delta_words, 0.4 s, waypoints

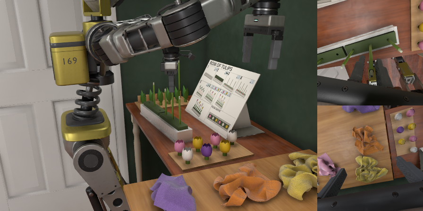R 265 154 837, -8 100 -3, -29 0 96, 110. L 44 338 1279, -1 100 0, -12 0 -99, 24. Base. Camera 546, -1 31 95, 100 4 0

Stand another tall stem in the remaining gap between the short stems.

R right 0 L right 1 up 68 away 9 cw 2 B500500500
